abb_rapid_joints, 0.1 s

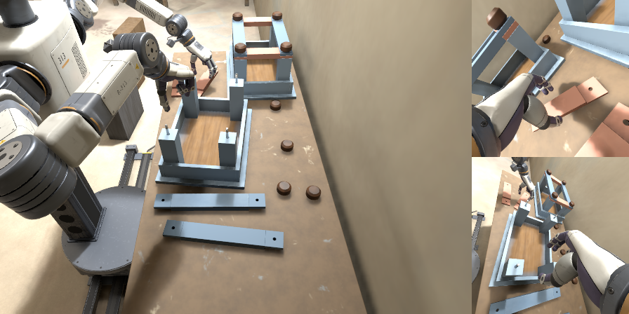R joints 110 56 -91 128 99 -59 17, 416 -97 310, 0 1 -100, 51 86 1, 62, tips 15 8 124, 24 85 125, 6 86 125, -10 40 66, -21 39 59. L joints 30 92 -58 110 81 -26 1, 448 430 58, 0 0 -100, -94 35 0, 60, tips 15 -9 124, 24 -85 125, 6 -84 125, -10 -40 66, -22 -39 60. Torso joints 617. Camera 560 -798 821, 2 68 -73, 100 -3 -1
T_ROB_R: MoveAbsJ [110.2,55.9,-91.2,128.3,98.8,-58.7,16.6], vmax, fine, tool0;
T_ROB_R: g_MoveTo 62.4;
T_ROB_R: Set_thumb [15.1,8.0,124.1];
T_ROB_R: Set_index [24.1,85.4,125.4];
T_ROB_R: Set_middle [6.3,85.5,125.1];
T_ROB_R: Set_ring [-9.7,40.2,65.9];
T_ROB_R: Set_little [-21.0,39.5,59.3];
T_ROB_L: MoveAbsJ [29.9,91.9,-57.6,110.4,80.7,-26.4,1.3], vmax, fine, tool0;
T_ROB_L: g_MoveTo 60.1;
T_ROB_L: Set_thumb [15.0,-9.2,124.4];
T_ROB_L: Set_index [23.8,-84.5,125.4];
T_ROB_L: Set_middle [6.0,-84.1,125.4];
T_ROB_L: Set_ring [-9.8,-40.2,65.7];
T_ROB_L: Set_little [-21.7,-39.2,59.7];
Set_torso [617.3];

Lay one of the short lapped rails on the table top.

T_ROB_R: MoveAbsJ [110.2,65.1,-90.6,128.8,101.7,-61.8,10.3], vmax, fine, tool0;
T_ROB_R: g_MoveTo 62.3;
T_ROB_R: Set_thumb [15.2,7.4,124.1];
T_ROB_R: Set_index [24.1,85.7,125.4];
T_ROB_R: Set_middle [5.8,86.0,125.2];
T_ROB_R: Set_ring [-9.8,40.1,65.7];
T_ROB_R: Set_little [-20.7,39.5,59.3];
T_ROB_L: MoveAbsJ [29.9,91.9,-57.5,110.4,80.8,-26.5,1.2], vmax, fine, tool0;
T_ROB_L: g_MoveTo 60.4;
T_ROB_L: Set_thumb [15.2,-8.8,124.3];
T_ROB_L: Set_index [23.7,-84.7,125.1];
T_ROB_L: Set_middle [6.0,-83.8,125.3];
T_ROB_L: Set_ring [-9.9,-40.3,66.3];
T_ROB_L: Set_little [-21.3,-39.2,59.3];
